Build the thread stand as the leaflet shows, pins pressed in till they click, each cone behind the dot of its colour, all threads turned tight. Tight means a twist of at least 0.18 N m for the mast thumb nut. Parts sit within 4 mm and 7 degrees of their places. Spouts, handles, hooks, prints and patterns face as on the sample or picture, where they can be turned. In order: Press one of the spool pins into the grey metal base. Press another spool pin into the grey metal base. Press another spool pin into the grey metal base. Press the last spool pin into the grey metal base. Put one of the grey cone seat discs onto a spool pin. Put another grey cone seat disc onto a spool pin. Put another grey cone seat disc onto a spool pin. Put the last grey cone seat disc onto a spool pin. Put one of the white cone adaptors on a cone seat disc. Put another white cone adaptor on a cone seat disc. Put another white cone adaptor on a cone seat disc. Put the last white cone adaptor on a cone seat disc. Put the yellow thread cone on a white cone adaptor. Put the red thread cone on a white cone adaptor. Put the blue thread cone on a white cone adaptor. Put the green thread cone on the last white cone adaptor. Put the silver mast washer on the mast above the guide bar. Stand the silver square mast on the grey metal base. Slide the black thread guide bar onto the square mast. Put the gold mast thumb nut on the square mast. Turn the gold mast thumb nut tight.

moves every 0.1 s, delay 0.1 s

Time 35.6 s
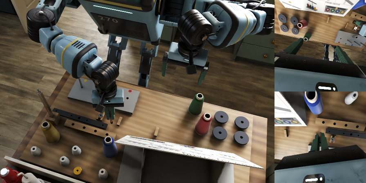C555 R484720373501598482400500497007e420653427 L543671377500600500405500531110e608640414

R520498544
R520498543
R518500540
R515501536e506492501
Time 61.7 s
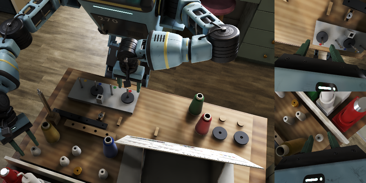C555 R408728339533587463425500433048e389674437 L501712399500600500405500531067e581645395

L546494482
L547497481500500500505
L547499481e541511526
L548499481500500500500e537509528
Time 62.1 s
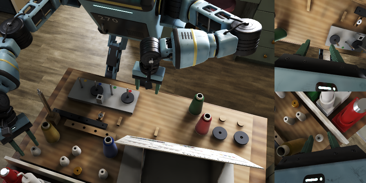C555 R408728340533587463425500433048e389674437 L522709390500600500405500531072e601650405

L547499481e533509528
L547499480
L547499480
L548500481499500500500
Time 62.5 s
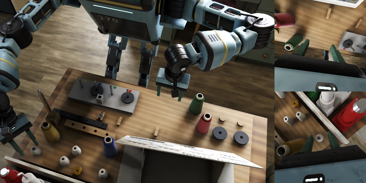C555 R408728340533587463425500433048e389674437 L542708381500600501405500531072e614655417

L548500481
L548499480
L547499480
L547500480
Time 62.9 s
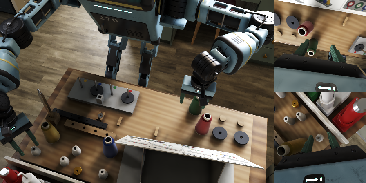C555 R408728340533587463425500433048e389674437 L564708372499600500405499531072e622660426

L548500481
L547499481499500499500
L547499481
L547500480
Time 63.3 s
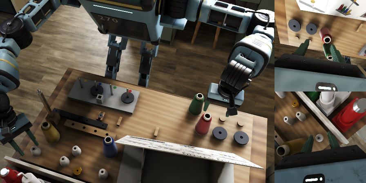C555 R408728340533587463425500433048e389674437 L584708363499600500405499531072e624662431

L548503480
L546509481
L537522485
L527534489499500499500
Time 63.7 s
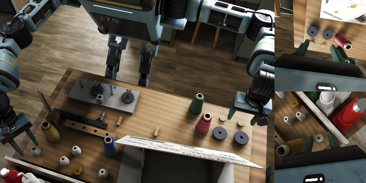C555 R408728340533587463425500433048e389674437 L605711355499600501405499531072e624663430

Re500501500 L514541493e499501497
L504542498
L500532500
L500522501
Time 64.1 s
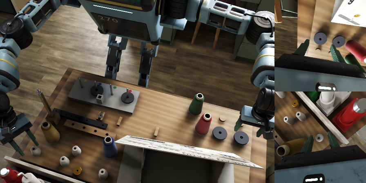C555 R408728340533587463425500433048e389675437 L610728352500600500405500531072e623664429

L500510500
hold
hold
L499506500
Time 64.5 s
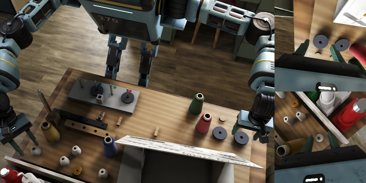C555 R408728340533587463425500433048e389674437 L610732352500600500405500531072e623664429

L499511500
L500514500
L500512499
L500509500
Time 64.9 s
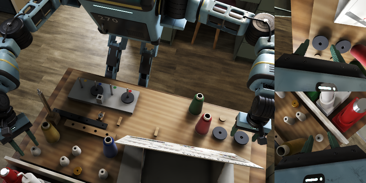C555 R408728340533587463425500433048e389674437 L610737352500600500405500531072e623665428

L500505500
L500503500
hold
hold
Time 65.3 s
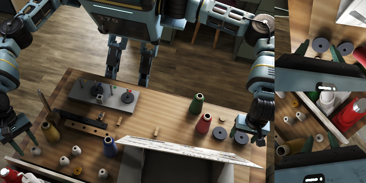C555 R408728340533587463425500433048e389674437 L610739352500600500405500531072e623665427

L500499500500500500460
L500499500500500500460
L500500500500500500460
L500500500500500500460
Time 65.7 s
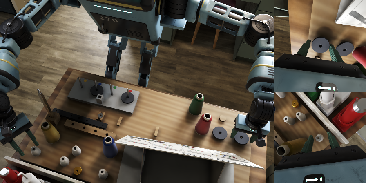C555 R408728340533587463425500433048e389674437 L610739352500600500405500531057e623665427

L500500500500500500490
L500500500500500500490
L500500500500500500490
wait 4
L500491500
L499480500500502500500
L495467501500504500500
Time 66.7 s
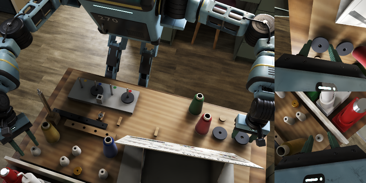C555 R408728339533587463425500433048e389674437 L610736352500600500405500532057e623665428

L490458504500505500500
L480456508500506500500
L471460511501507500500
L462468514501508500500
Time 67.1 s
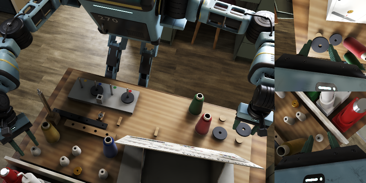C555 R408728340533587463425500433048e389674437 L603718355500600499408500539057e624663431

L456476517500509500500
L452484519500509501500
L450489520501509501500
Re500501500 L450494520501508500500e494491490
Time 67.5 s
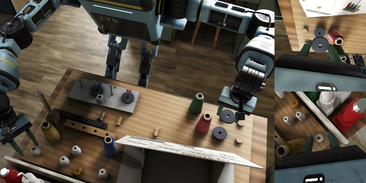C555 R408728340533587463425500433048e389674437 L584708363500600499414500551057e624662430

L449497519501507500500
L450499519500506501500
L449502520501506501500
L449502520501506501500
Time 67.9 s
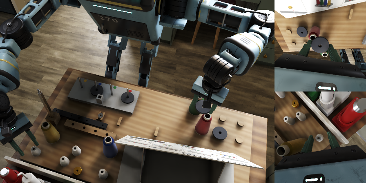C555 R408728340533587463425500433048e389675437 L562707372501600500420501560057e619658423

L450503520500506501500e482487478
L451503519500506501500
L451502519500506500500
L450502520501506500500
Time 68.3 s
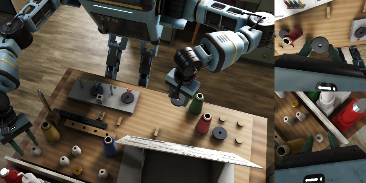C555 R408728340533587463425500433048e389675437 L540709381500600500426500567057e610652412

L450502519501506500500
L450502519500506501500e463487473
L450502519500506501500e459487474
L451502519500506500500e454490475
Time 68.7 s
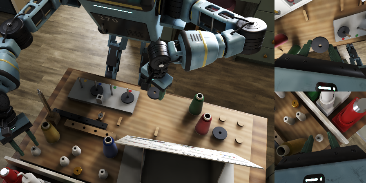C555 R408728340533587463425500433048e389675437 L518710391500600500433500574057e593647400

L451502519500506500500e453490478
L450503519500506500500
L450502518500506501500
L453503518500507501500
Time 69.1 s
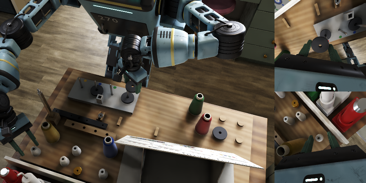C555 R408728340533587463425500433048e389675437 L496711400501600500440501580057e570644391

L457504516500506501500e453498492
L469507512500504500500e464498496
L482509507500503500500
L493506503
